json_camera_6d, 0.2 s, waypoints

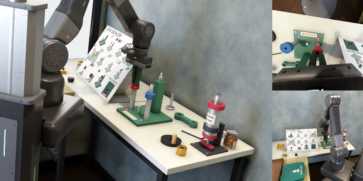R -2 -40 1640, -14 94 32, -72 -32 62, 8. Base. Camera 642, 14 -93 -33
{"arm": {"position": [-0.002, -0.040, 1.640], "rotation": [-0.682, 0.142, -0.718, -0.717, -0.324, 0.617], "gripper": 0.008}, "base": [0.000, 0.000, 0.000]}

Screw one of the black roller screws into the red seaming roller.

{"arm": {"position": [-0.002, -0.039, 1.640], "rotation": [-0.949, -0.040, -0.314, -0.280, -0.354, 0.892], "gripper": 0.000}, "base": [0.000, 0.000, 0.000]}
